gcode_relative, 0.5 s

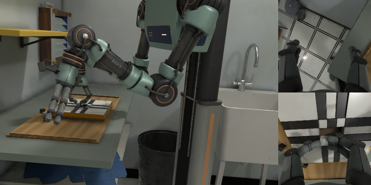R 406 -270 58, 0 0 -100, -92 38 0, 14, tips 0 -17 130, 12 14 131, -12 14 131. L 546 243 175, 36 16 -92, 3 -99 -16, 126, tips 0 75 145, 12 -74 147, -12 -74 147. Base. Camera 562 973 410, -35 -91 -22, -94 34 6

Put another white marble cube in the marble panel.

T1 G91 G1 X1.5 Y1.5 Z-14.5 A0.0 B0.0 C0.0 S0.0
T1 M100 (index) 0.0 0.9 0.8
T1 M100 (middle) 0.0 1.1 0.8
